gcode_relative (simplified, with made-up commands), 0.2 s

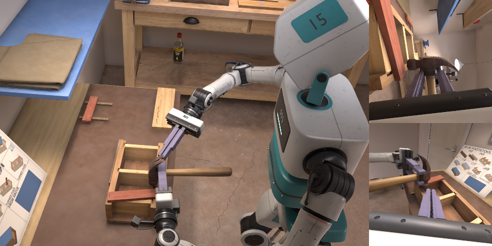R 501 0 999, 46 82 -34, 87 -49 0, 3. L 498 78 1010, 15 -99 2, 4 3 100, 33. Base. Camera 440 934 1974, 0 -75 -66, -100 -5 6

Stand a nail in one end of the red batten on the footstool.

T1 G91 G1 X0.0 Y0.0 Z0.0 A0.0 B0.0 C0.0 S0.0
T2 G91 G1 X0.2 Y5.9 Z-8.8 A0.0 B0.0 C0.0 S0.9
